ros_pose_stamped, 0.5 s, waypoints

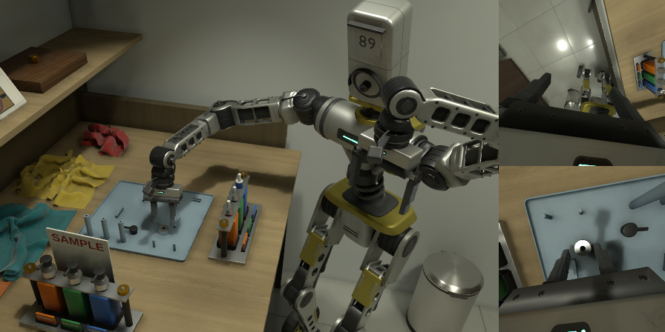R 512 -371 50, 17 16 -97, 66 -75 -1, 44. L 370 236 443, 0 0 -100, 0 -100 0, 110. Base. Camera 1060 587 977, -57 -61 -55, -74 67 4
right_pose: {position: {x: 0.5116, y: -0.3710, z: 0.0499}, orientation: {x: -0.929, y: -0.350, z: -0.108, w: 0.047}}
right_gripper: {position: 0.0443}
left_pose: {position: {x: 0.3699, y: 0.2360, z: 0.4434}, orientation: {x: 1.000, y: 0.000, z: 0.001, w: 0.000}}
left_gripper: {position: 0.1100}
base: {forward: 0.0000, left: 0.0000, turn_left: 0.000}

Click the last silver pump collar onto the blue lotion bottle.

right_pose: {position: {x: 0.5125, y: -0.3699, z: 0.0207}, orientation: {x: -0.930, y: -0.346, z: -0.114, w: 0.043}}
left_pose: {position: {x: 0.3698, y: 0.2361, z: 0.4433}, orientation: {x: 1.000, y: 0.000, z: 0.001, w: 0.000}}
